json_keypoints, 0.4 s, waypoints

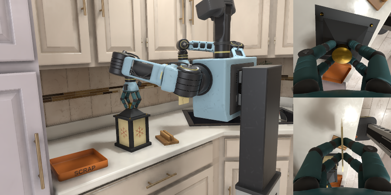R 411 -257 329, -2 1 -100, -100 6 2, 0, tips 19 -6 130, 19 7 130, -19 7 130, -19 -6 130. L 537 64 228, 2 1 -100, -99 -11 -2, 23, tips 19 19 129, 19 -20 130, -19 -20 130, -19 19 130. Base. Camera -369 916 483, 67 -72 -17, -74 -67 -4
{"right": {"points": [413.2, -257.8, 449.1, 420.8, -257.8, 328.9, 400.8, -256.6, 329.3], "thumb": [18.6, -6.0, 130.4], "index": [18.6, 6.5, 130.1], "middle": [-18.6, 6.8, 130.3], "ring": [-18.6, -5.6, 130.0]}, "left": {"points": [535.1, 63.2, 347.5, 515.9, 61.6, 227.2, 558.6, 66.5, 228.0], "thumb": [18.8, 19.5, 129.3], "index": [18.6, -19.7, 130.0], "middle": [-18.6, -19.6, 130.1], "ring": [-18.6, 19.1, 129.8]}, "base": [0.0, 0.0, 0.000]}

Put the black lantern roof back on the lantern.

{"right": {"points": [413.5, -257.6, 449.2, 421.0, -257.5, 329.0, 401.1, -256.4, 329.4], "thumb": [18.5, 13.4, 119.9], "index": [18.6, -26.5, 106.0], "middle": [-18.6, -28.1, 103.3], "ring": [-18.6, 25.6, 106.1]}, "left": {"points": [535.1, 63.3, 345.8, 509.6, 61.0, 225.3, 564.6, 67.4, 226.3], "thumb": [18.3, 25.7, 130.8], "index": [18.6, -26.1, 130.9], "middle": [-18.6, -24.7, 130.6], "ring": [-18.6, 25.3, 130.5]}, "base": [0.1, 0.0, 0.000]}
